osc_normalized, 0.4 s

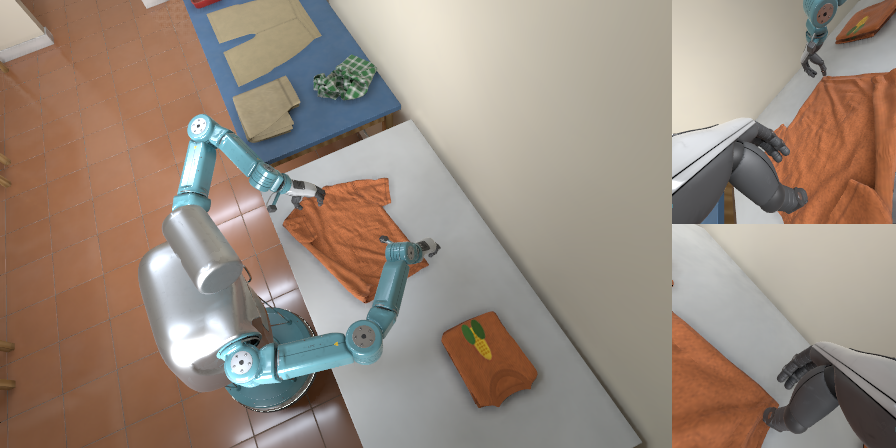R 712 -141 846, 0 0 -100, 100 5 0, 39, tips 15 20 124, 21 74 125, 4 74 125. L 463 175 962, 0 1 -100, -97 26 0, 51, tips 15 -14 124, 21 -80 126, 4 -80 125. Base. Camera 347 -535 2118, 12 46 -88, 87 -47 -12

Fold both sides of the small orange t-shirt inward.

[0.012, -0.004, -0.107, 0.000, 0.000, 0.000, 0.17, 0.000, 0.000, 0.000, 0.000, 0.000, 0.000, 0.000, 0.000, 0.000, 0.000, 0.000, 0.000, 0.000, 0.000, 0.000, -0.07, 0.000, 0.000, 0.000, 0.000, 0.000, 0.000, 0.000, 0.000, 0.000, 0.000, 0.000, 0.000]
